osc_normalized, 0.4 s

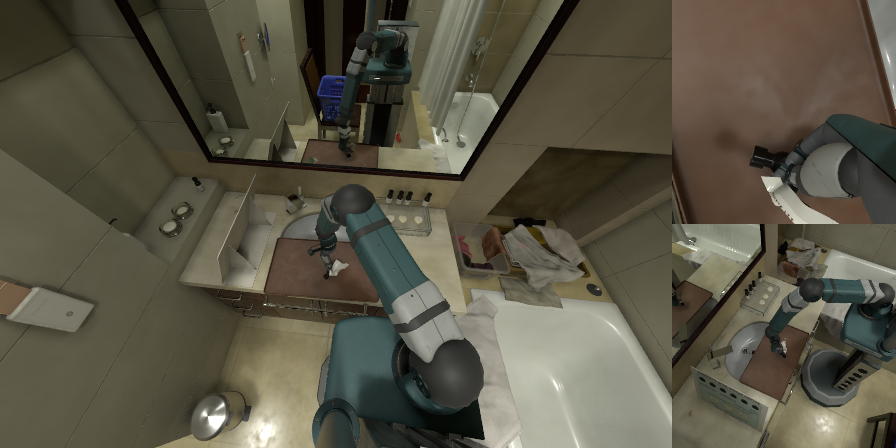R 398 254 832, -61 -43 -66, 54 38 -75, 0, tips 11 67 116, 19 56 123, 3 52 122. Base. Head 8 55. Camera 11 183 1755, 57 8 -82, 14 -99 0

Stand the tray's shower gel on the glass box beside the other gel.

[0.000, 0.000, 0.000, 0.000, 0.000, 0.000, 1.00, 0.000, 0.000, 0.000, 0.000, 0.000, 0.000, 0.000, 0.000, 0.000, 0.000, 0.000, 0.000, 0.000, 0.000]
